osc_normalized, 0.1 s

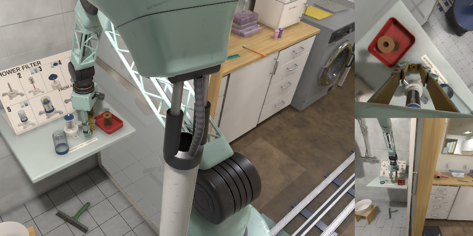R 861 -50 26, 0 0 -100, -66 75 0, 42. Base. Camera -251 454 1116, 55 -53 -64, -65 -75 7

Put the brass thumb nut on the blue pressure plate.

[0.000, 0.000, 0.000, 0.000, 0.000, 0.000, 0.77, 0.000, 0.000, 0.000]
